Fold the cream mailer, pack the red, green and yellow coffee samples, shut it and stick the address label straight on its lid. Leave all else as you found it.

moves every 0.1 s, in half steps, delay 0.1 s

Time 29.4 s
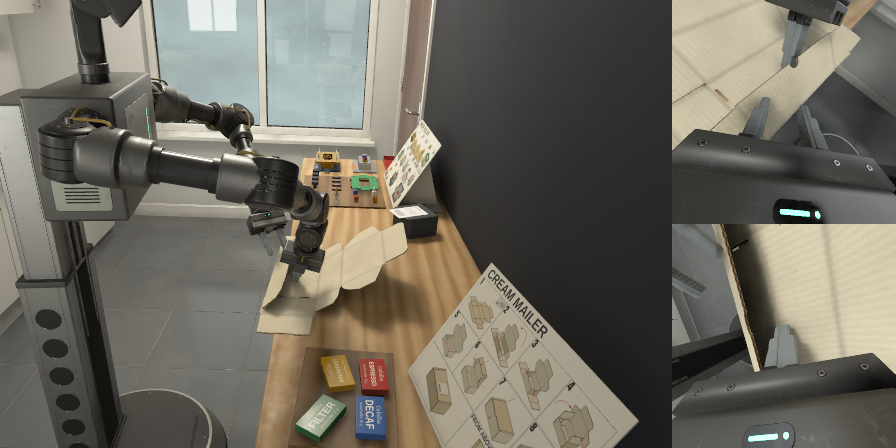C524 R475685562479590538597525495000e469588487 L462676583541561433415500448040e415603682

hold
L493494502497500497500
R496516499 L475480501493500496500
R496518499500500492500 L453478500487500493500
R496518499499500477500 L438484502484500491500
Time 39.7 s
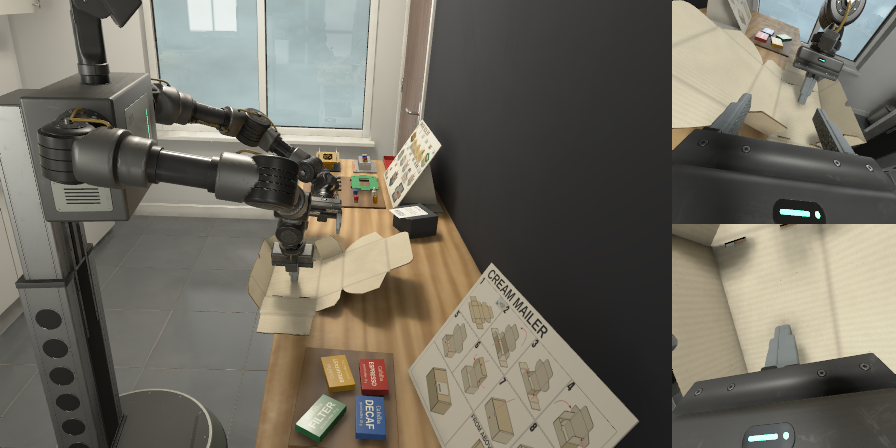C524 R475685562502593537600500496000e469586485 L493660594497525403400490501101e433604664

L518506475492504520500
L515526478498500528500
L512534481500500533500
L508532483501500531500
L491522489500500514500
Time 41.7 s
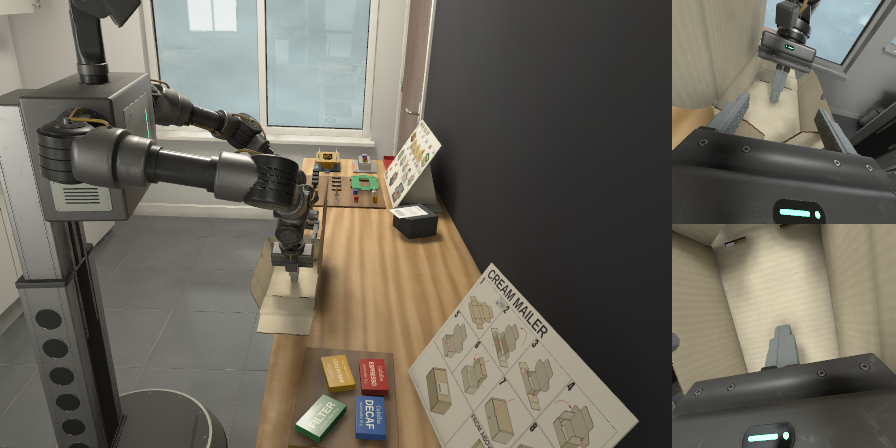C524 R475685562502593538600500496000e469586485 L474667587495520402400493504081e424609672

L509530481503500491500
L505532480503500491500
L502532486
hold
L497532497
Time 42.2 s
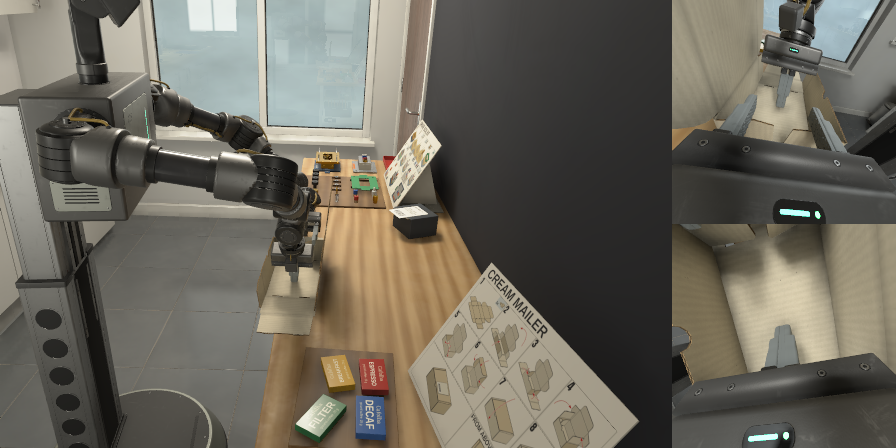C524 R475685562502593538600499496000e469586485 L476667584496520402400500504073e425610669

hold
L496532502
hold
R499516499 L496532502503498503491
R503494497 L497534503503498500500
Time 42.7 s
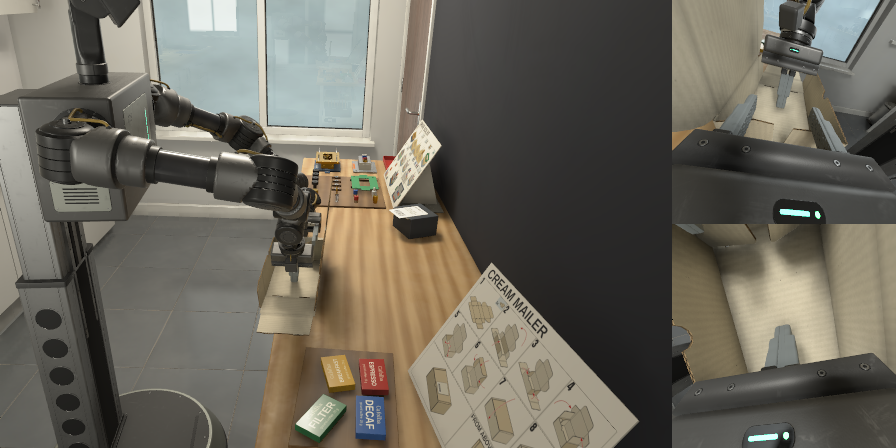C524 R475685562502593538600499496000e469586485 L476667583496519402400500504073e425611669

R507472490500500503500 L497536503503500497500
R506462473507502501500 L497532503
R501474455511504500500
R498484446514504500500e494492418
R498488449514504500500
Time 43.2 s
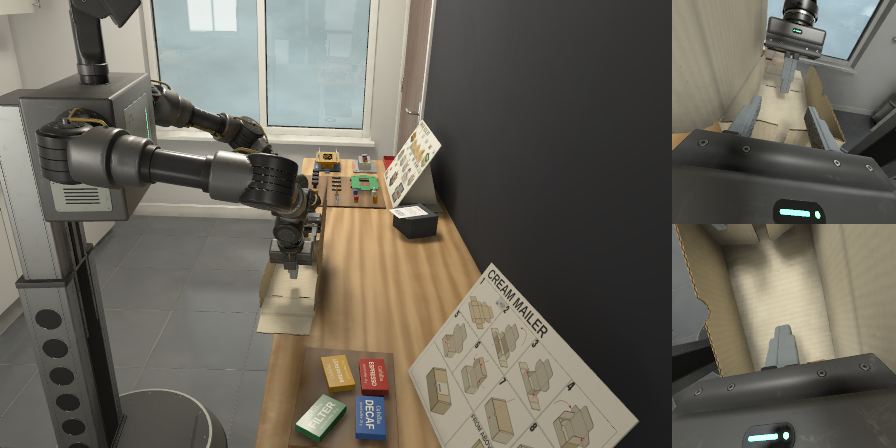C524 R475679553503590544600500494000e469582471 L477668583497520402400503504061e425611669

R498492449520504499500
R500498448525506499500
R502500445528506499500
R504500446530506498500
R502498448528506496500
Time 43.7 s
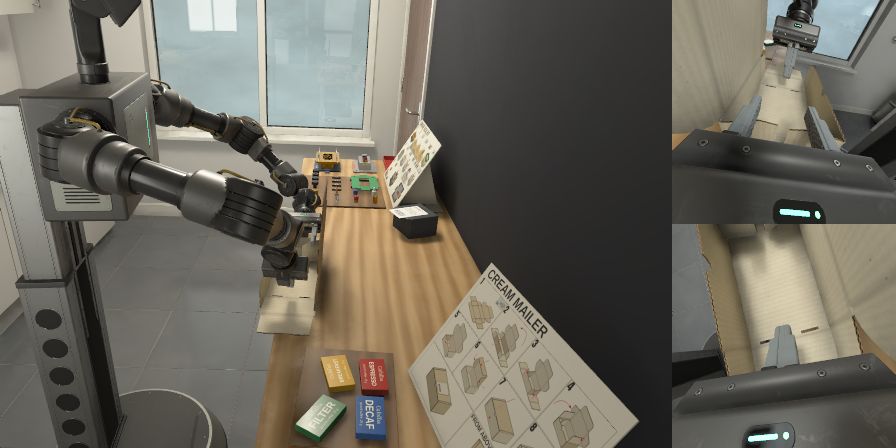C524 R474677539507578562599500488000e461588444 L477668583497520402400503504061e425611669

R501500449528506496500
R501504452531510496500
R501508452531514496500
R501510449532516495500
R508510450531516493500
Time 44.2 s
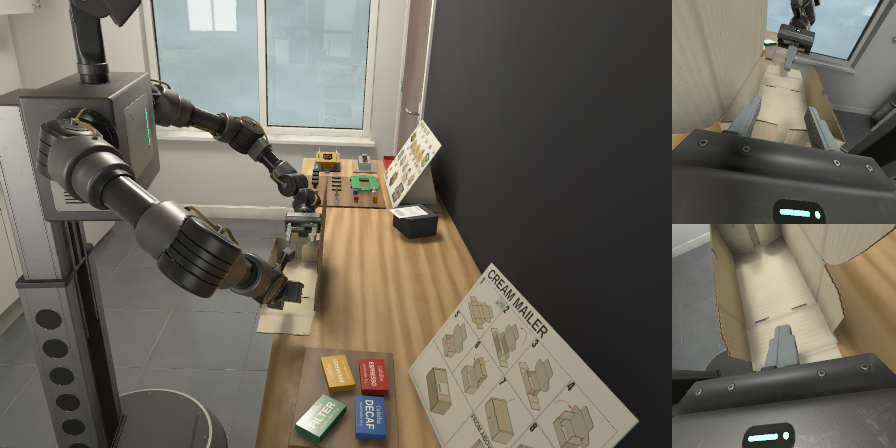C524 R473677525518558580598500478000e445598423 L477668583497520402400503504061e425611669

R536508462520510497500e472520477
R566506479e507500507
R582506492e522496523
R580508493e522500526
R576510500e525504532
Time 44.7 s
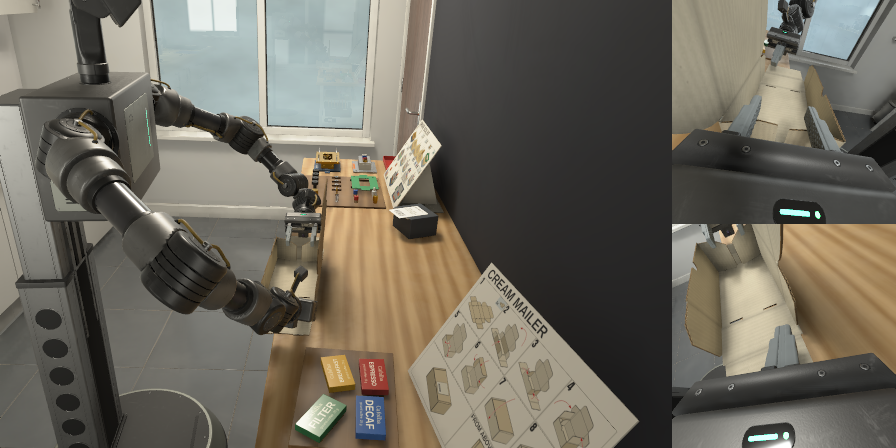C524 R488678518522550584597500474000e444600423 L477668583497519402400503504061e425611668

R568512515e527510539
R542510540e527512542 L496532504
R512508558e521512536
R485506546e509508517
R467502524
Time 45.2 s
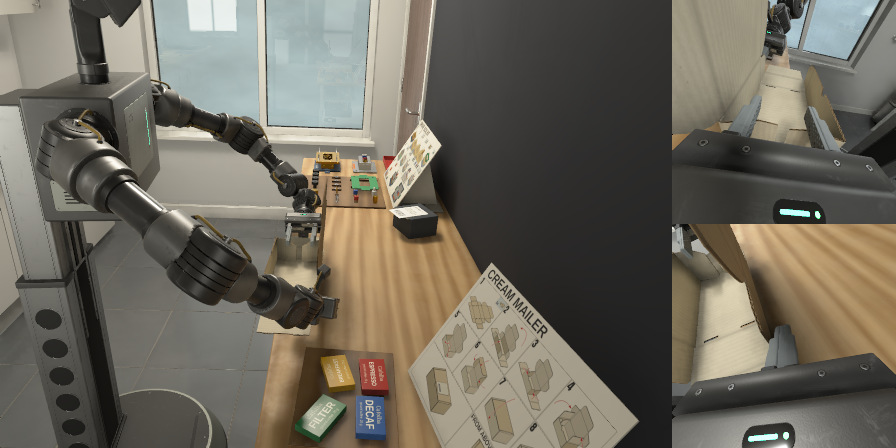C524 R495680527522550584597500474000e450603432 L477668583497519402400503504061e425611668

R454504509
R449502513
R450502527
R455502543
R469504559
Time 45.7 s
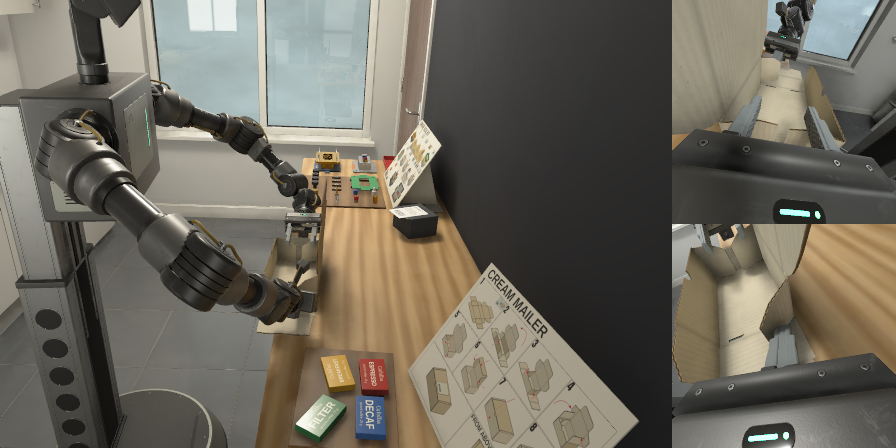C524 R483680531523550583597500474000e448604429 L477668583496519402400503504061e425611669

R487504567
R503502561
R514502549
R524502539e520502538
R528502532e518500533
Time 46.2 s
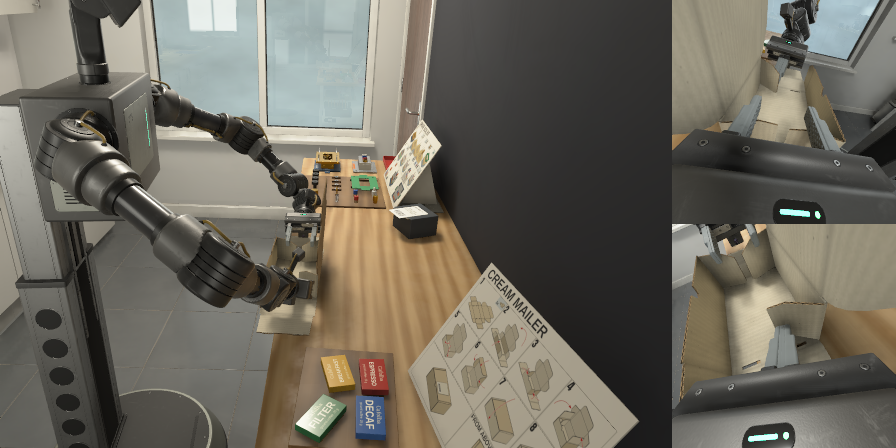C524 R482680546522550584597500474000e453608440 L477668583496520402400503504061e426611668

R525502523e512500522
R519502515e508502515
R513502507e503500508
R506502500
R487504482
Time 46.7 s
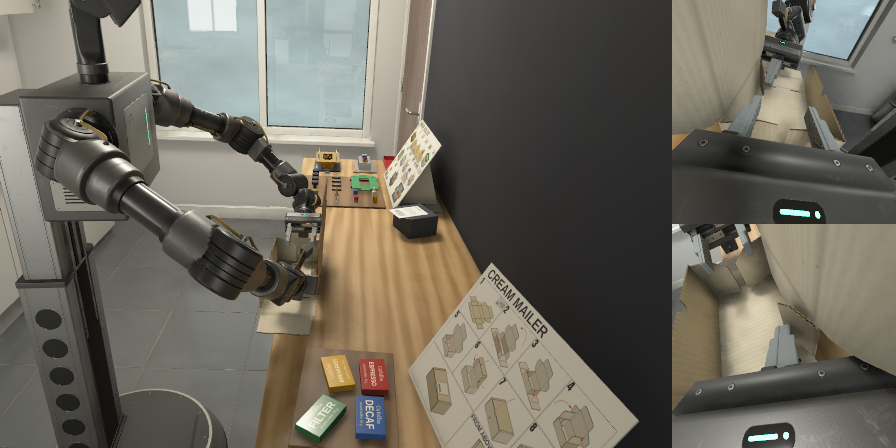C524 R485680549522550584597500474000e454608443 L477668583497519402400503504061e426611668

R470504461
R475504444
R488502440
R497504462
hold
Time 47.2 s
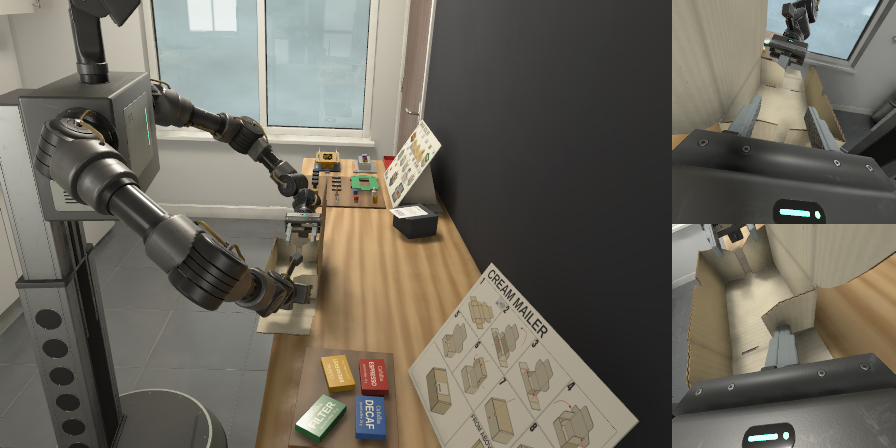C524 R480680537523550584597500474000e449606432 L477668583497520402400503504061e426611668

hold
hold
R504502501
hold
R506504503
R509506503
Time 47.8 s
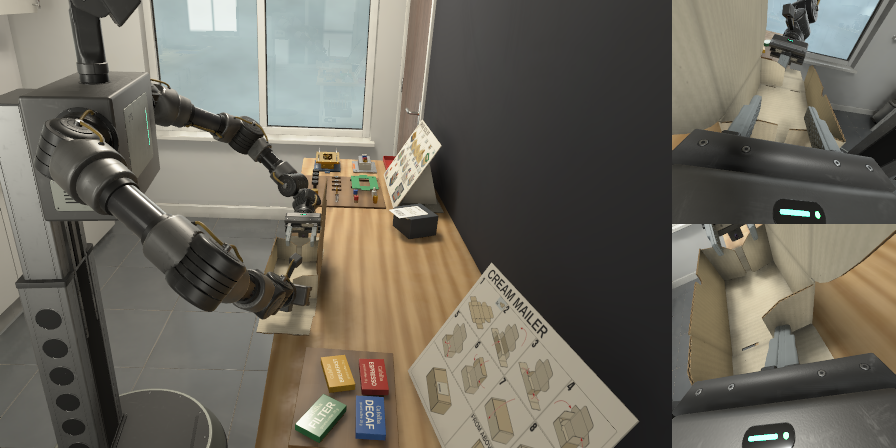C524 R480680537522550584597500474000e449606432 L477668583497519402400503504061e426611668

hold
hold
hold
R489498471500490500500
R477492440500480500500
R473490423500474500500
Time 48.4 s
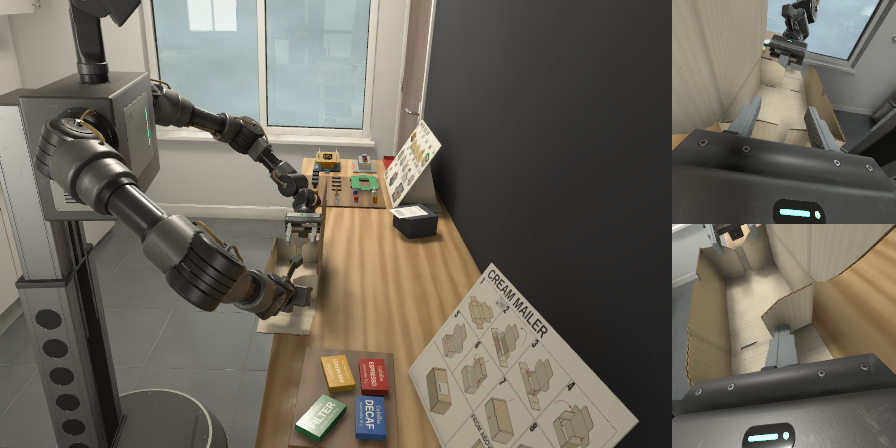C524 R478680533519550584598500479000e447603428 L477668583497519402400503504061e426611668

R469492427501474501500e483464460
R455498452
R436504478499494501500
R425508493
R428506495
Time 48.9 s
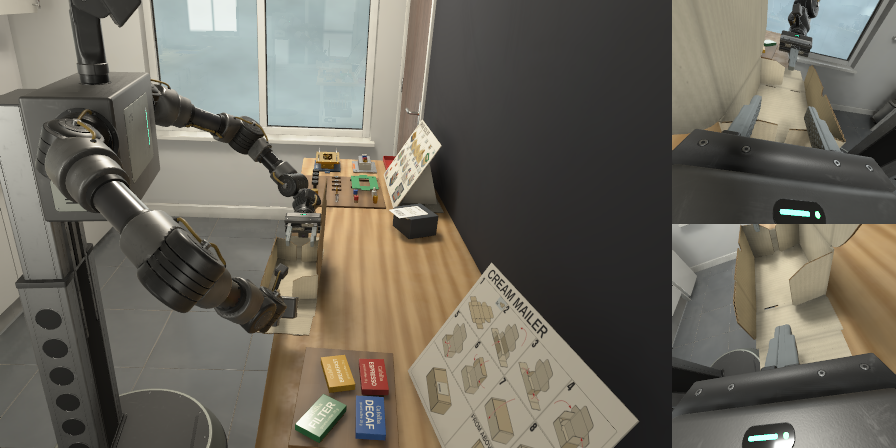C524 R465679520506550586600500493000e440599418 L477668583497519402400503504061e426611668

R432508505
R441510519
R467510544e512522522
R498508558e530520539
R524506544
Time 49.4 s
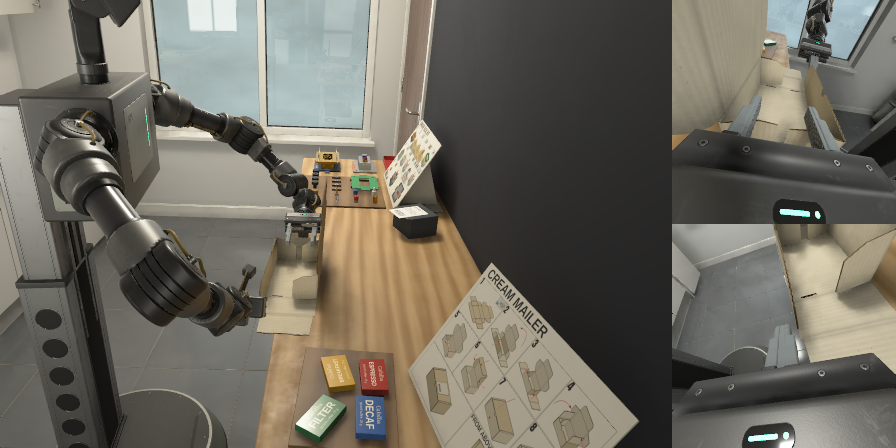C524 R450680525506550586600500493000e440604420 L477668583497520402400503504061e425611668

R543502521
R554502507
R560502509
R562502525
R558502543
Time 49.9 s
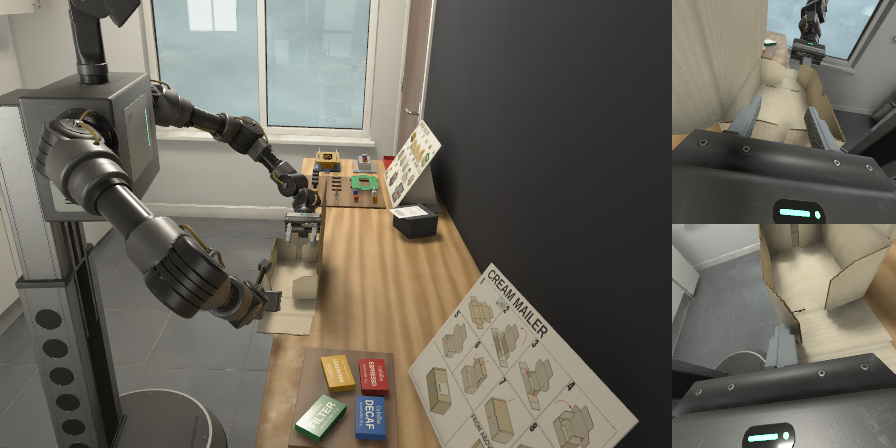C524 R461680530506550586600500493000e446604426 L477668583497520402400503504061e425611668

R540502554
R526502557
R509502555e523508540
R496502551e518508536
R486502544
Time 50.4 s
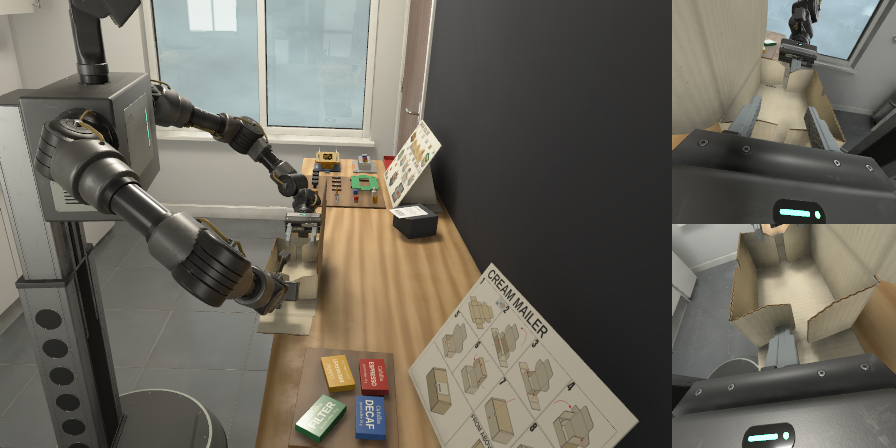C524 R468680543506550586600500493000e452606437 L477668583497519402400503504061e425611668

R483502536
R482502525
R488502516
R495504509
R503504500
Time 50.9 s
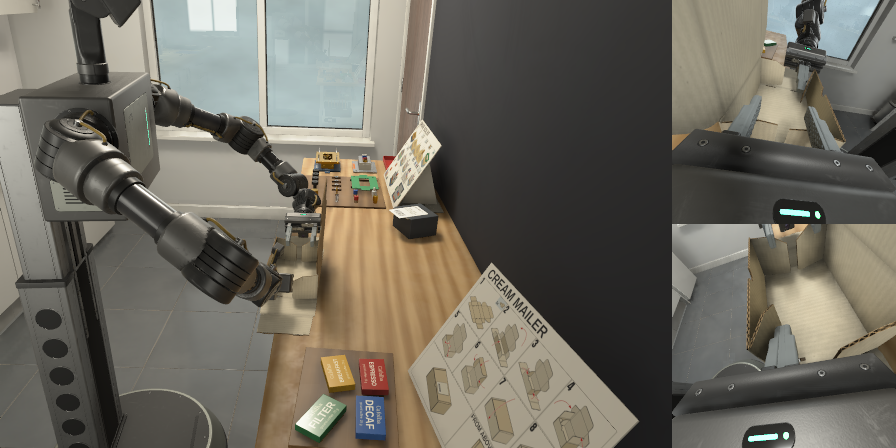C524 R463680550506550586600500493000e453608440 L477668583497519402400503504061e425611668

R521504481
R537504458
R531502444
R514502442500502500500
R497498442503514500500
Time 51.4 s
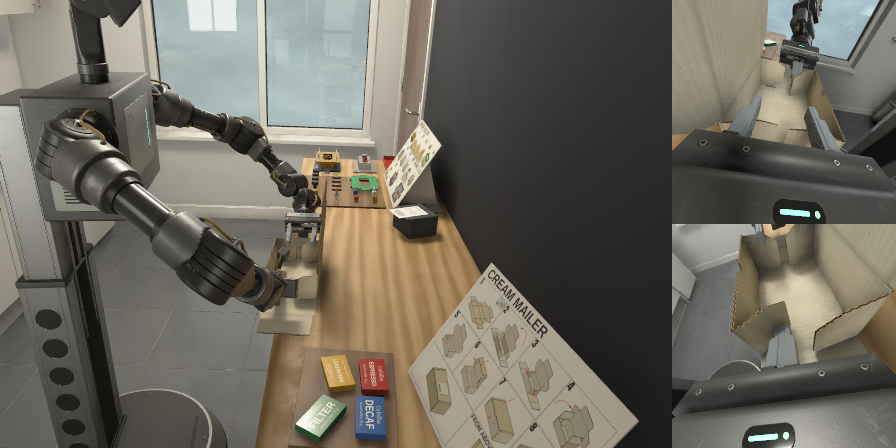C524 R468680543506550586600500493000e451606435 L477668583497519402400503504061e425611668

R485494445504528498500
R478494447504536498500e446510438
R478494447506536497500
R476498447507536498500
R473500450506536500500
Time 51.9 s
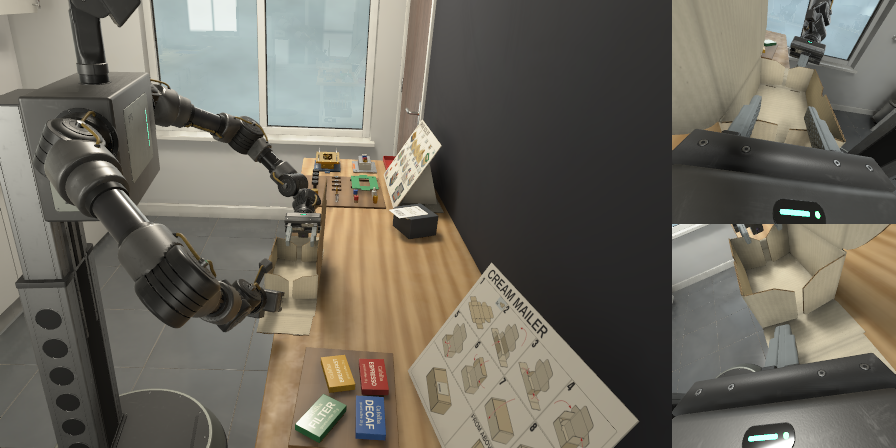C524 R463679527527547584595499470000e439607420 L477668583497519402400503504061e425611668

R470504453504536498500
R467506456506536497500
R463510457506536497500
R465512462506534497500
R479510475504522498500
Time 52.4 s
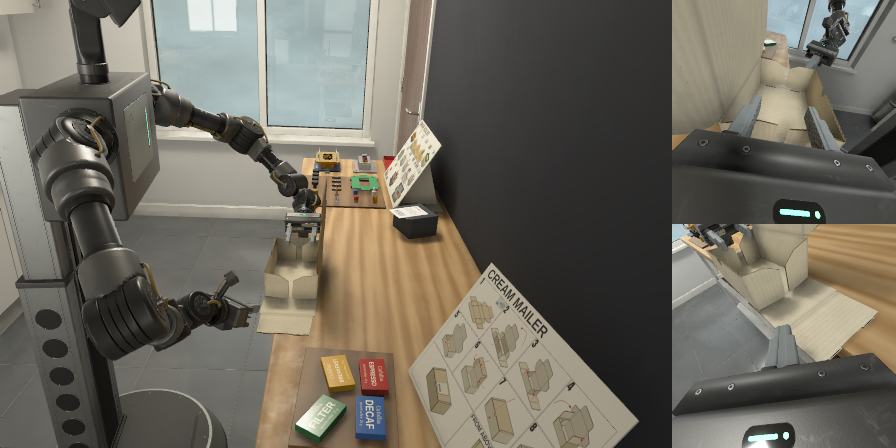C524 R453679513557542571578499438000e418619411 L477668583497519402400503504061e425611668

hold
hold
hold
hold
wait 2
R504500504
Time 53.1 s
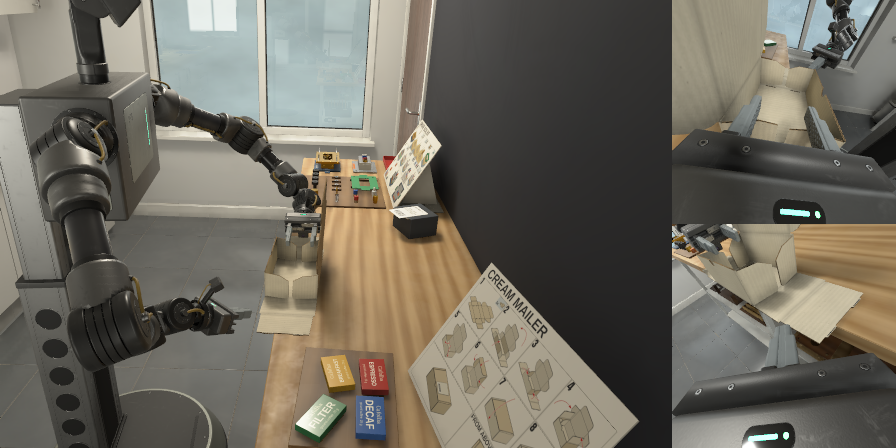C524 R451680511561540568574500433000e416621411 L477668583497519402400503504061e425611668

hold
hold
hold
R499546504504512496500
R500584508508522491500e474590557
R532568516508516494500e498566555
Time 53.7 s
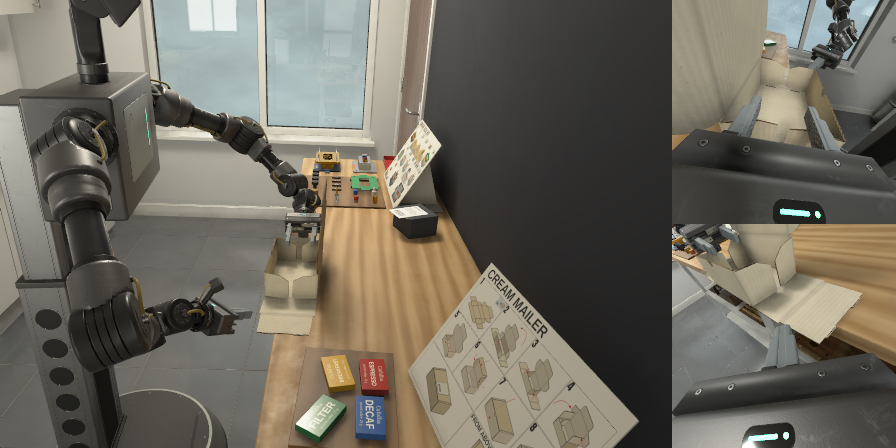C524 R450686512566537565571500429000e414630417 L477668583497519402400503504061e425611668

R570522519504508498500e529516533
R565478512504506504500
R534446502510508510500
R520434502511514518500
R520434508509520525510
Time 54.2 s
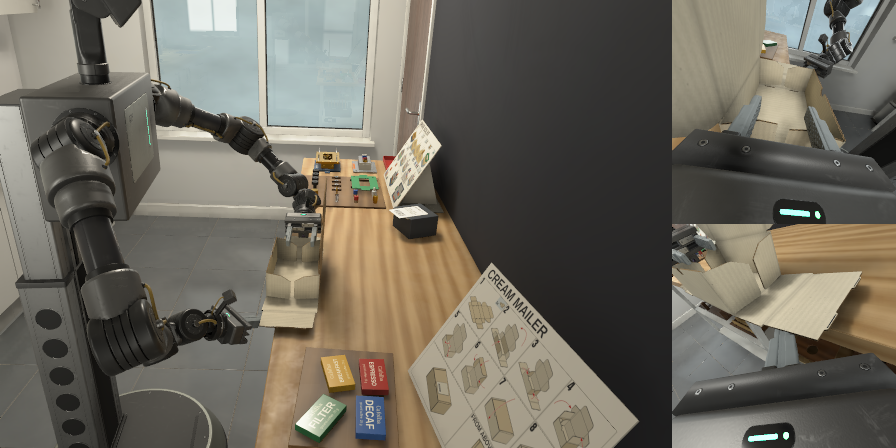C524 R461684514571534562563507423000e419628418 L477668583497519402400503504062e425611669

R525440518509522528508 L495532506503500503500
R528444520509522528515e533482509
R529450524511520529500
R529456524511518529517
R531462526511518529500
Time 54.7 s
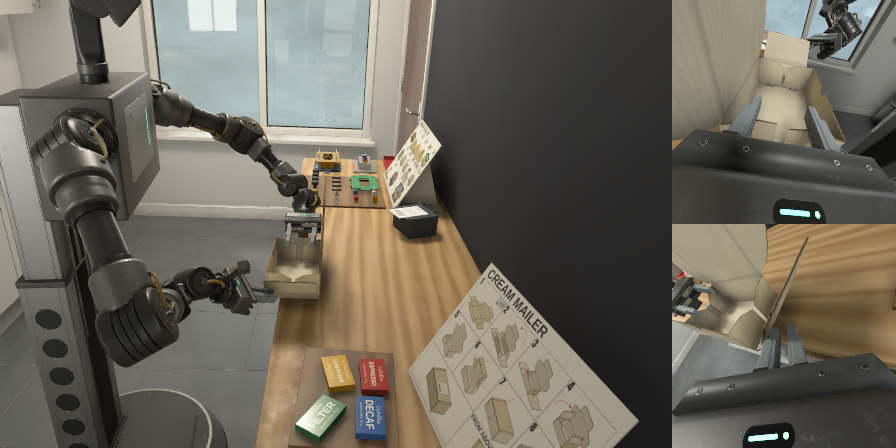C524 R467669518571548552543528414022e427622420 L477668583497519402400502503061e425611669

R532468527511516532509
R529476527510514531500
R528480526509512528513
R526486525509512528500e591378541
R530488523511512532500e585372552
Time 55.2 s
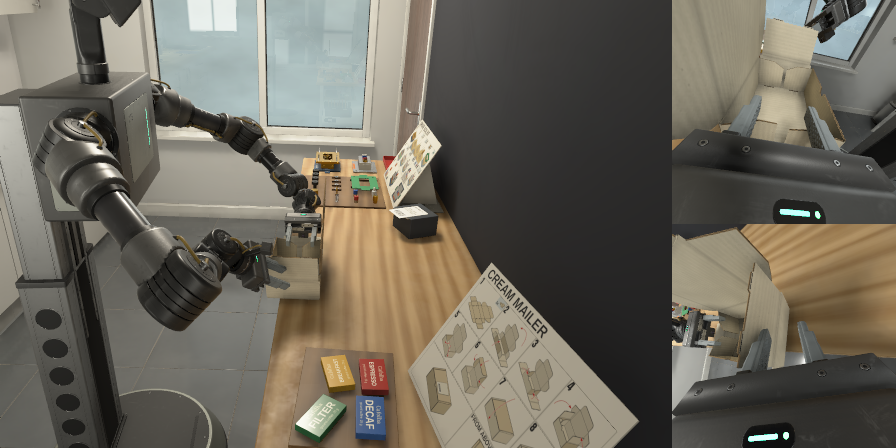C524 R473660524564560548522546414045e447600426 L477668583497519402400503503061e425611668

R532496519511512532511e565390550
R530502517512512534500
R522506512509508528500
R511506505505504515500
hold
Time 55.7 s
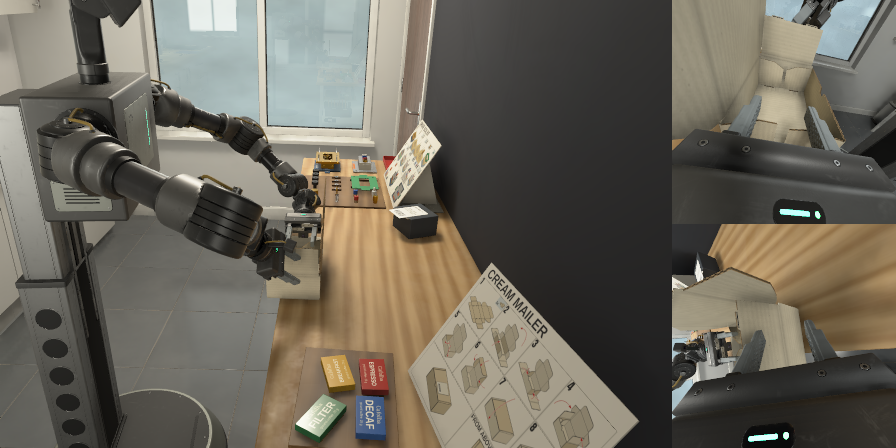C524 R480659528553569549502557418056e457582434 L477668583497519402400503503061e425611669

R503504503
R504502504499500501500
hold
hold
hold
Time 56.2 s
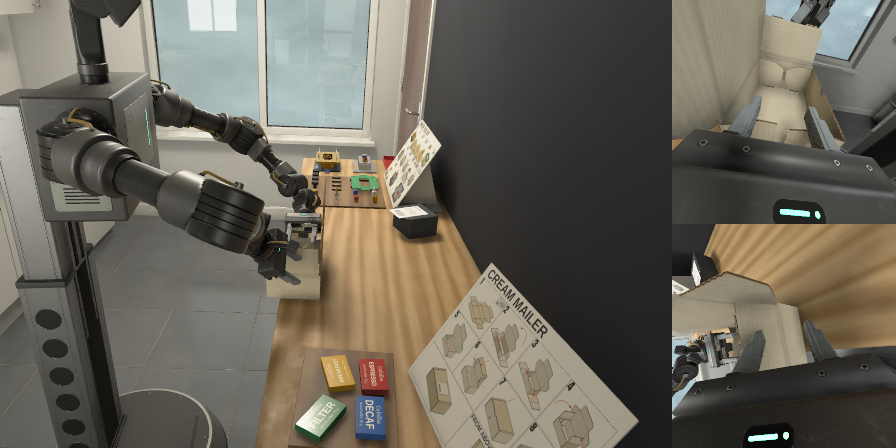C524 R480659528552570549501557418056e457582435 L477668583497519402400503503061e425611669

R515510536504500504507 L495532506503500503508
R526518568507500504500 L493534507
R527530574507500504500 L493534507502500504500
R519538556503500503489
R513536536489500500500 L493536507504500504500
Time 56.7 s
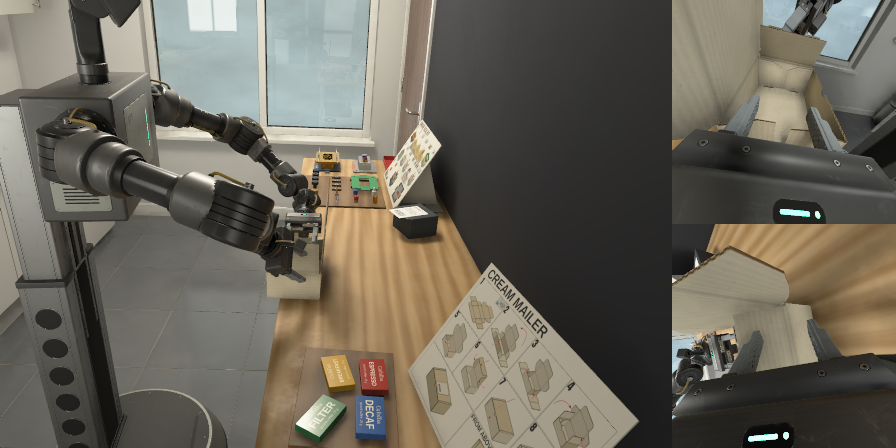C524 R483662538550569552500561421063e461586443 L477668583497519402400502503066e425611668

R511532524475500501485e533478585
R509528514470500500500e531466590
R507528507472502501500
R507530504472500501500
R509528503472500501495
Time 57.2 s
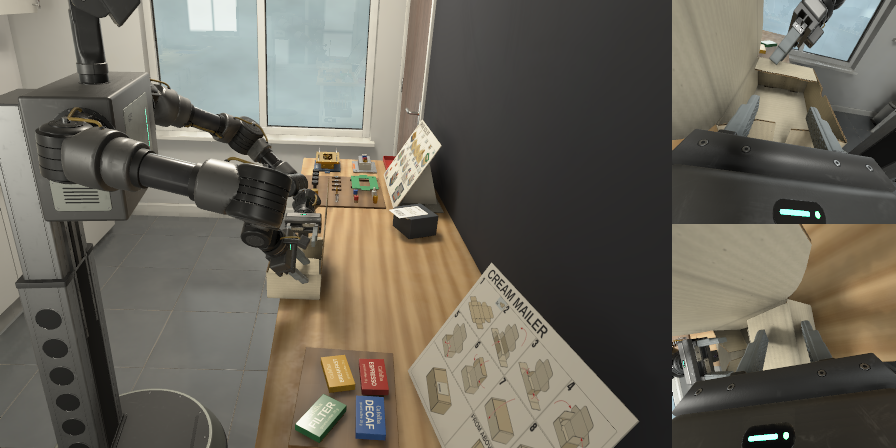C524 R484670543550578537499543410048e469582466 L477668583497519402400502503066e425611668

R507528501472500501500
R506528503472500501497
R504526501472500501500
R506526503472500501500
R504520501482500502500
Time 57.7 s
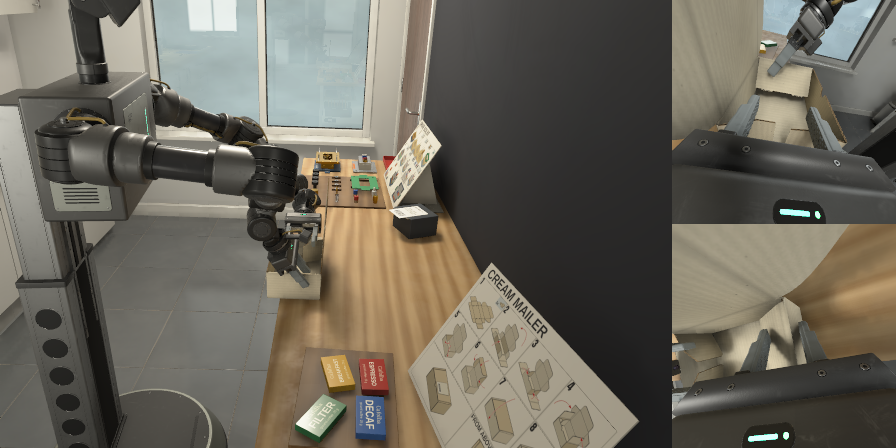C524 R485675543551585517500520402041e470580486 L477668583497519402400502503066e425611668

hold
hold
hold
hold
R506510497483500501497
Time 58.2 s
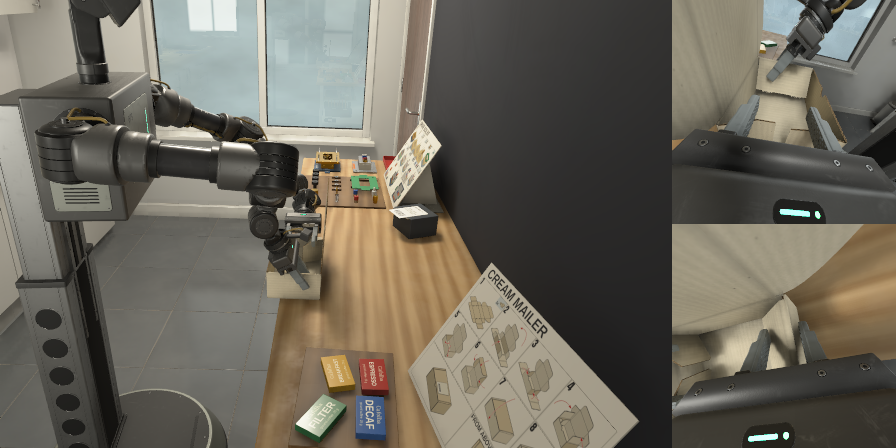C524 R485676543550586512499514401040e470580488 L477668583497519402400502503066e425611668

R504514493469500501500
R504514493460500501500
R504514490463500501484
R504512487477500501500
R504512487494502500490
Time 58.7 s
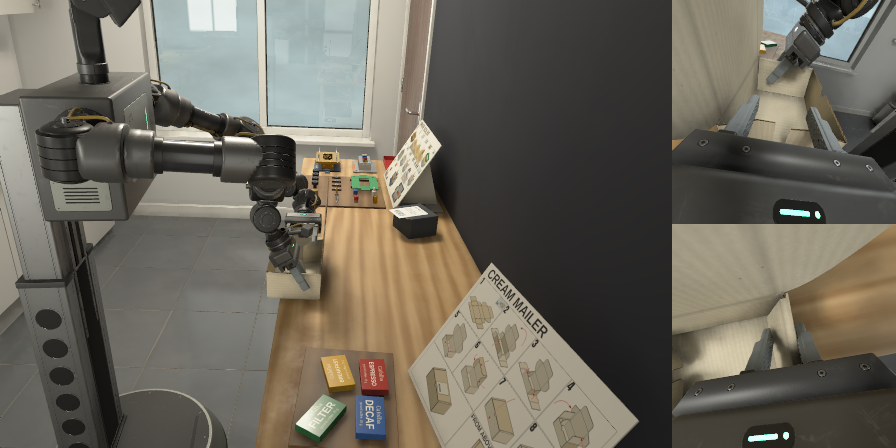C524 R485678541550586491500489401030e467581504 L477668583497519402400502503066e425611668

R504512487496502502490
R504512487494502500490
R505512489493502502490
R504512490493502502490
R504512490492502503490
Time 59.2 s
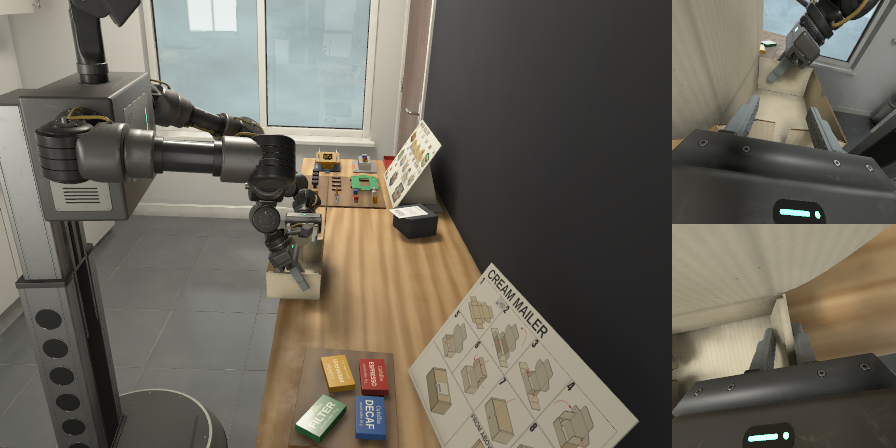C524 R485678541551586493500492400024e468581502 L477668583497519402400502504066e426611668

R504512490490502502490
R504512490490502502490
hold
hold
R505512494497502503500
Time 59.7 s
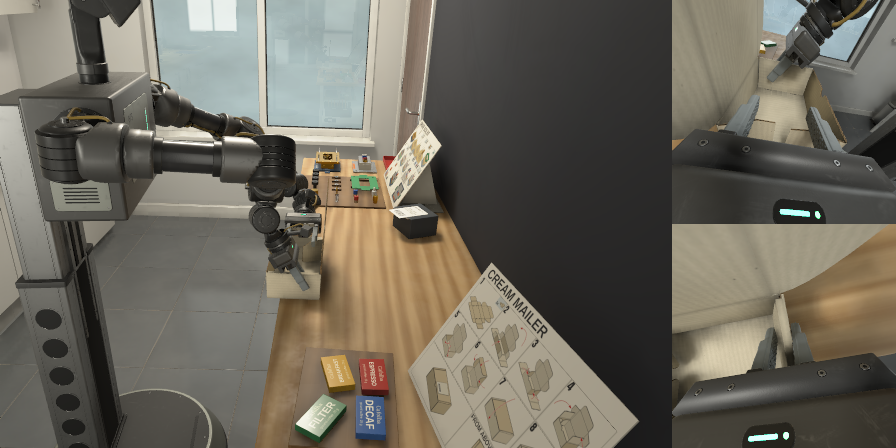C524 R484678541551586493500492400021e468581502 L477668583497519402400502504066e426611668

R504512496506502503500e504500484
R504512498514502502490e505502469
R506512500517502502492e507504457
R504510496504502501494
R504510490487502502494
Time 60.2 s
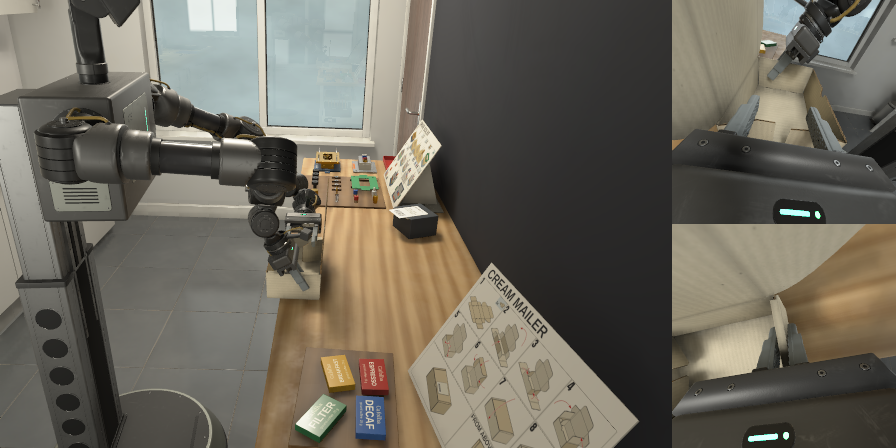C524 R484678540551586503500504400011e469580494 L477668583497519402400502504067e426611668

R505510483476500502495
R505510480475500501495
R506508479480502501495
hold
hold
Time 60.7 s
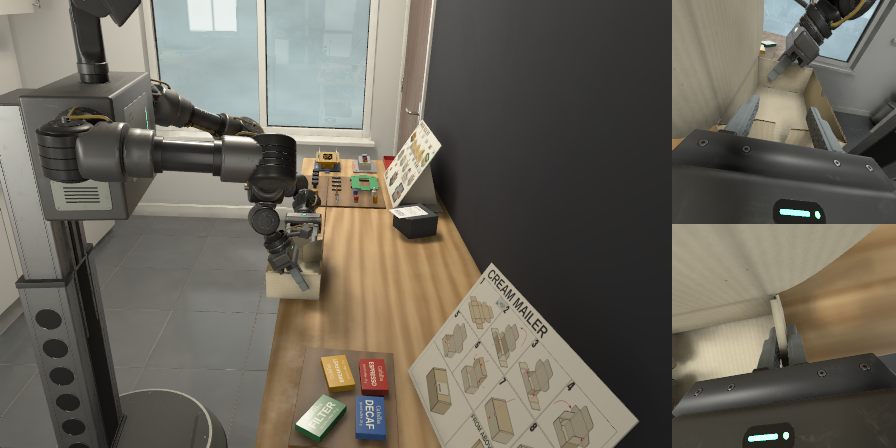C524 R484678539551586494500493400011e468580500 L477668583497519402400502504067e426611668

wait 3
R508520486490502502500
R510530490493502502500
R510542490
R509550487493502502510
R508552488492502503500
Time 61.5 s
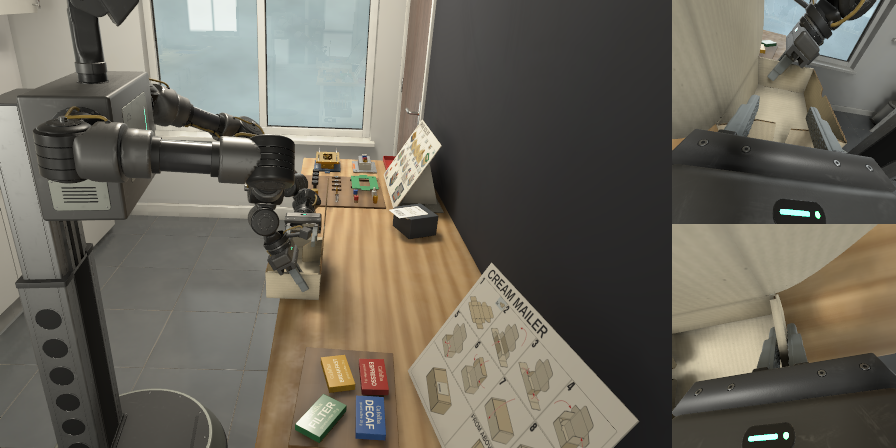C524 R484679540551586495500494400012e468582500 L477668583497519402400502504066e426611668

R508548491493502504507
R510540501500502500500
R514540505504502493500
R516538507
R516536504500502489500
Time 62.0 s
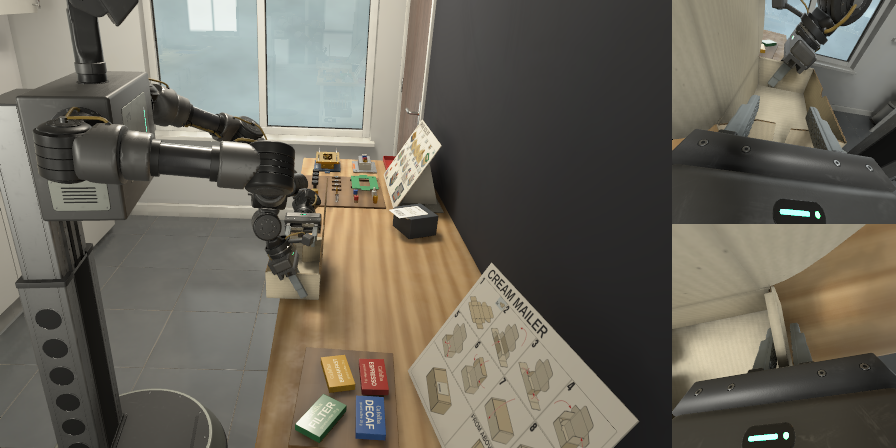C524 R483683539545589496500495400019e468583497 L477668583497519402400502504066e426611668

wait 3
R518534501
hold
hold
L498508520503496503510
L497484535503492503483
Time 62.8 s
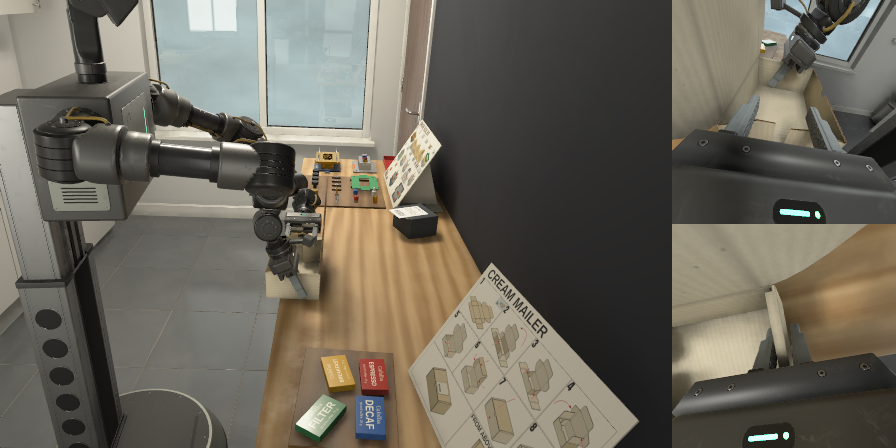C524 R483683540544590497501496400019e469583497 L477668583497520402400501503066e425610669

L492484561504488501500
R518528501499504483500 L490492575506484500464
R517506499504504484500 L484508581508482500500
R514484500508504486500 L484514578510482501460
R513482498507504487500 L481522564509478503460
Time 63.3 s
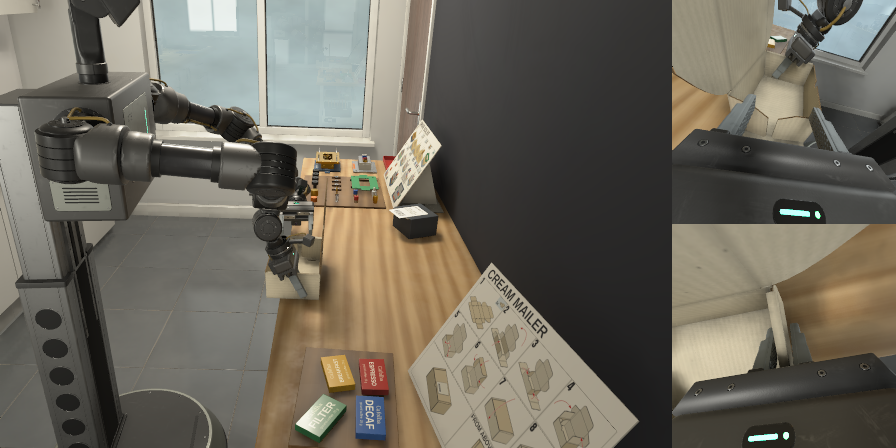C524 R484682540545589498501498400019e469582495 L473666601510526404401500490072e411604685

R503488497 L475530542506472503460
L467532532506470503466
R499500499501502496481 L469532534509470503471
R501504501 L470534538509470503500
R501504501500500500500 L469532536506470503493
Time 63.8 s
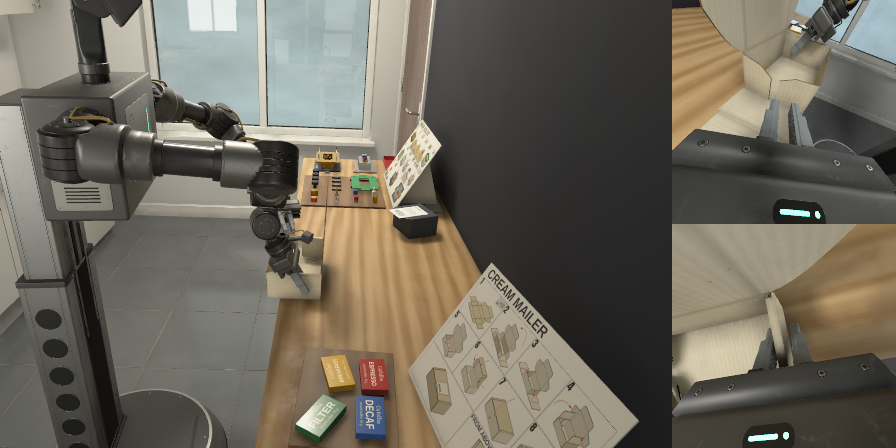C524 R485680540550587500499500400010e469582495 L466673612533533412406499465004e395605693

L466528537506470503500
R500504500 L464526535507470504500
L464522535507470504500
L466518534506472503500
L477512522504482501500
